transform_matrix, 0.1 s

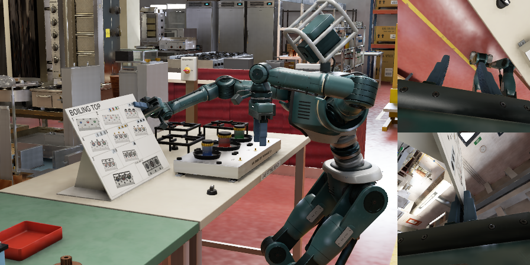R 740 -126 1063, 62 75 24, -74 45 50, 3. L 385 362 1012, -1 0 -100, 0 -100 0, 53. Base. Camera 880 2047 1362, -17 -97 -18, -98 18 0
right matrix: -0.262 -0.740 0.620 0.740 0.485 0.454 0.747 -0.126 -0.834 0.497 0.239 1.063; gripper: 0.003
left matrix: 1.000 0.002 -0.006 0.385 0.002 -1.000 0.000 0.362 -0.006 0.000 -1.000 1.012; gripper: 0.053
base: 0.000 0.000 0.000

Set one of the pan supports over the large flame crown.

right gripper: 0.030
left matrix: 1.000 0.002 -0.006 0.384 0.002 -1.000 -0.001 0.362 -0.006 0.001 -1.000 1.012
base: 0.000 0.001 0.000
